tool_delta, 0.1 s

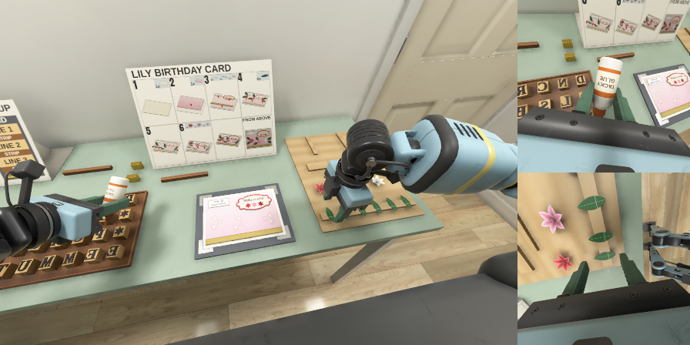R 193 435 260, 0 100 0, 18 0 -98, 57. L -322 370 235, 20 66 72, 96 0 -26, 33. Base. Head -10 49. Camera 479, 0 76 66, 100 0 0

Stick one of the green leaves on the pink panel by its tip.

R501501507500500500500 L500500500500500500491 B500500500 E501500
